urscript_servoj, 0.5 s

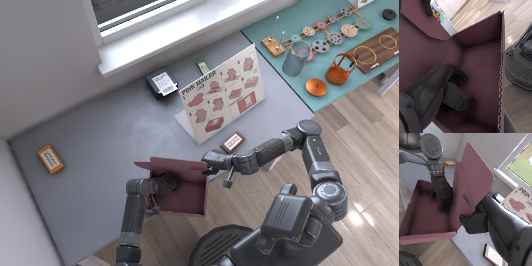R joints 61 36 -71 133 34 -79 68, 377 -16 159, 4 20 -98, 91 39 12, 0, tips 27 52 117, 15 61 126, 5 46 120, -12 48 120, -28 54 109. L joints 43 40 -51 93 84 -71 -58, 430 138 17, 2 1 -100, 5 100 1, 48, tips 15 -13 124, 20 -77 125, 4 -76 125, -13 -80 121, -28 -81 109. Torso joints 297. Base. Camera 42 315 1428, 34 -29 -89, -56 -83 5
servoj([1.0581, 0.6318, -1.2424, 2.3205, 0.5942, -1.3837, 1.1856]) # right
rq_move(255) # right
set_thumb([0.027, 0.052, 0.117]) # right
set_index([0.015, 0.061, 0.126]) # right
set_middle([0.005, 0.046, 0.120]) # right
set_ring([-0.012, 0.048, 0.120]) # right
set_little([-0.028, 0.054, 0.109]) # right
servoj([0.7499, 0.6912, -0.8958, 1.6197, 1.4698, -1.2471, -1.0128]) # left
rq_move(128) # left
set_thumb([0.015, -0.013, 0.124]) # left
set_index([0.020, -0.077, 0.125]) # left
set_middle([0.004, -0.076, 0.125]) # left
set_ring([-0.013, -0.080, 0.121]) # left
set_little([-0.028, -0.081, 0.109]) # left
set_torso([0.297])
set_base([0.000, 0.000, 0.0000])

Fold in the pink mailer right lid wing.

servoj([1.1412, 0.6299, -1.3345, 2.2983, 0.6173, -1.3482, 1.2521]) # right
set_thumb([0.020, 0.069, 0.108]) # right
set_index([0.019, 0.035, 0.116]) # right
set_middle([0.005, 0.045, 0.121]) # right
set_ring([-0.012, 0.047, 0.120]) # right
set_little([-0.028, 0.052, 0.109]) # right
servoj([0.7536, 0.6856, -0.9025, 1.6152, 1.4646, -1.2528, -1.0097]) # left
rq_move(114) # left
set_index([0.022, -0.083, 0.125]) # left
set_middle([0.004, -0.082, 0.126]) # left
set_ring([-0.012, -0.080, 0.121]) # left
set_little([-0.029, -0.083, 0.108]) # left
set_base([0.000, 0.000, -0.0002])
